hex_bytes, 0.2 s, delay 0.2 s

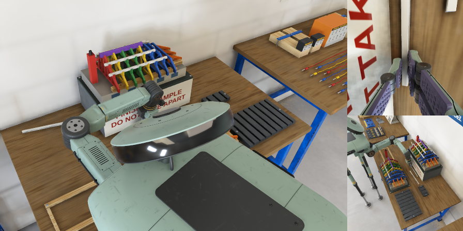R -66 1041 1054, -15 97 20, 57 25 -78, 10. Base. Camera 1062, 5 68 73, 100 -7 0

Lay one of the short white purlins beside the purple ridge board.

8067FA7A6800800800FF5800800800
